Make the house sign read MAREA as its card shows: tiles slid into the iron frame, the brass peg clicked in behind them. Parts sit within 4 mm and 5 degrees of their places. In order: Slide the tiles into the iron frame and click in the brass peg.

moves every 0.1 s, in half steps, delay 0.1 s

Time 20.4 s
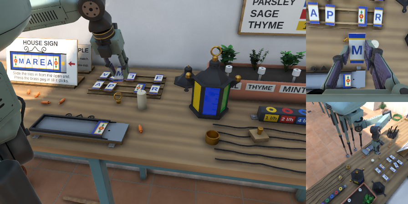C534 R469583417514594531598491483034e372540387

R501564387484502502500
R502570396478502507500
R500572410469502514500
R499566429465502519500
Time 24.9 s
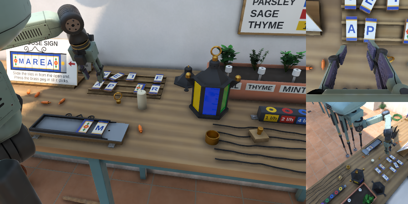C534 R438597444504594534599502484048e358551379

R492518531
hold
hold
hold
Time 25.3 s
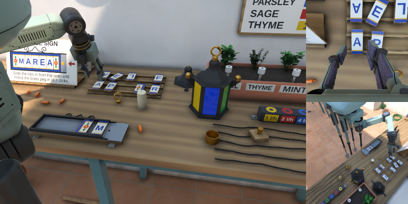C534 R436600453503593535599503484048e359553381

hold
hold
R502506507489500500500
R503516514476500501500
R502528522462498505500
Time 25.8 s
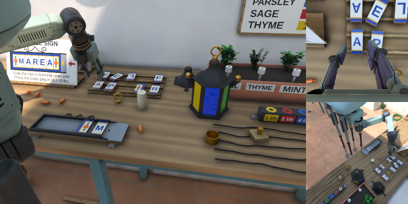C534 R436600453503594533599502484048e360553382

R503534525457500505500
R505534521464500503500
R502532516475500503500
R499528508486500503500
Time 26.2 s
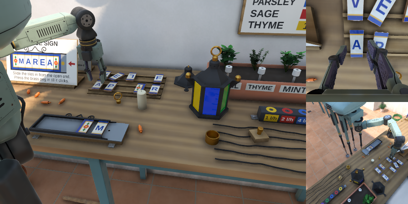C534 R437607458501600506599500484048e371555392

R499524502
R500518500
R500510500503500499480
R500504500
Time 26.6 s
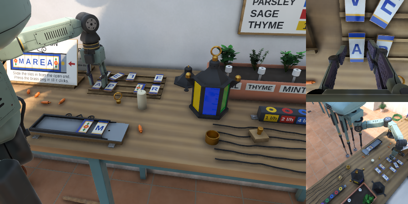C534 R437612459500600500599500484048e374558394

R500502500500500500500
R500500500
hold
hold
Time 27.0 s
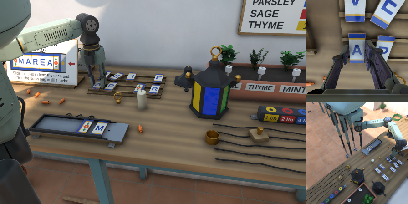C534 R437613459500600500599500484035e374558394

hold
hold
R500500500500500500490
hold
hold
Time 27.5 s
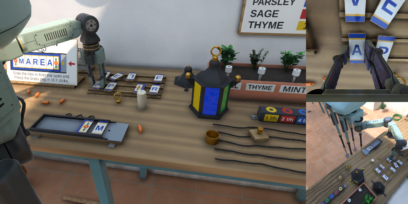C534 R437613459500600500599500484035e373558394

hold
hold
R500486500
R501472498e499494497
R499460487507500498500
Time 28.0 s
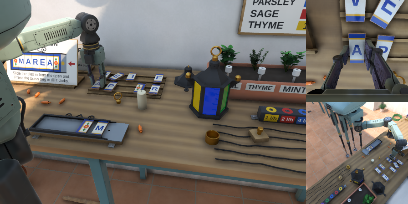C534 R437611459500600500599500484034e374558394

R499458470515500499500
R500458444527500497500
R505462420536500495500
R513470404535500492500
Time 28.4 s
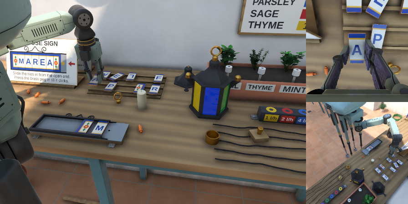C534 R437602450501599515599502484034e367554388

R523476395528502494500
R534484391515502495500
R544490391504502495500e489494485
R554496392497502492500
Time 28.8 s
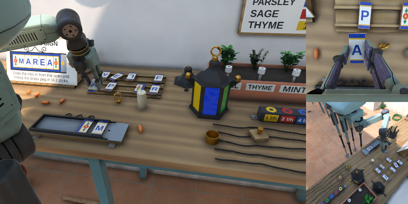C534 R442598428505594533599500483034e356550375

R559500396494502493500
R563502398492502493500
R565508399489502496500
R565514399481502499500
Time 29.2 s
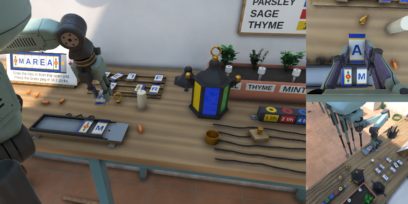C534 R455598406510595530598495482034e358548377

R562520402473502504500
R551528412467500509500
R540534425465500514500
R526536450471500514500
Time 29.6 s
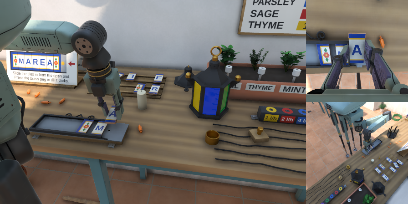C534 R466603387506599512598496483034e371543388

R515532473481500510500
R507520488490500505500
hold
R500500500
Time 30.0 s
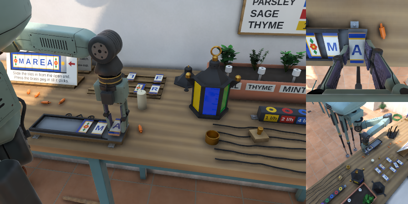C534 R469608382500600500598500483034e380543394

hold
R500502500
R499510502
R499520502
R500520500
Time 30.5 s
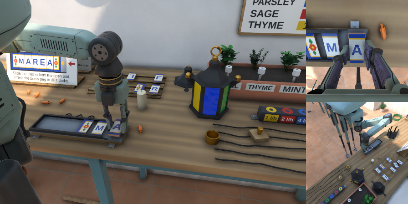C534 R469609382500600500598500483034e380544394

R500514500501500498510
R500506500501500498506
R500502500
hold
